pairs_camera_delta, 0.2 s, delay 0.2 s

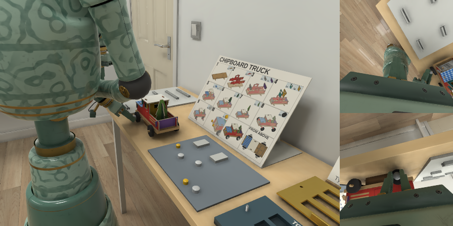R -160 19 1040, 62 54 57, -45 -35 82, 19. L -311 -149 1135, -2 92 40, 94 16 -31, 0. Base. Camera 450, 0 -92 -39

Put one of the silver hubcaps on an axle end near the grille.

R: position x=+2 y=+0 z=+0 grip=-19 | L: position x=+0 y=+0 z=+0 grip=+1 | base forward=+0 left=+0 turn_left=+0.0
